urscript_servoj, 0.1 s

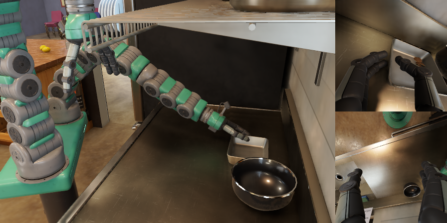R joints 38 -1 2 17 -4 38 -89, 314 -450 1262, 0 0 -100, 64 76 0, 126, tips 0 -75 146, 12 74 147, -12 74 147. L joints -12 17 -21 18 3 -5 136, 801 -303 944, 76 -51 -41, -39 -86 34, 17, tips 0 17 145, 12 -16 146, -12 -17 147. Camera 404 -1084 1448, 13 90 -42, 99 -16 -4
servoj([0.6657, -0.0129, 0.0272, 0.2952, -0.0619, 0.6650, -1.5592]) # right
rq_move(0) # right
set_thumb([0.000, -0.075, 0.146]) # right
set_index([0.012, 0.074, 0.147]) # right
set_middle([-0.012, 0.074, 0.147]) # right
servoj([-0.2182, 0.2958, -0.3596, 0.3150, 0.0608, -0.0789, 2.3756]) # left
rq_move(222) # left
set_thumb([0.000, 0.017, 0.145]) # left
set_index([0.012, -0.016, 0.146]) # left
set_middle([-0.012, -0.017, 0.147]) # left

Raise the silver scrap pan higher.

servoj([-0.2286, 0.3016, -0.3386, 0.3129, -0.0614, -0.0794, 2.3943]) # left
rq_move(232) # left
set_thumb([0.000, 0.015, 0.145]) # left
set_index([0.012, -0.014, 0.146]) # left
set_middle([-0.012, -0.014, 0.146]) # left
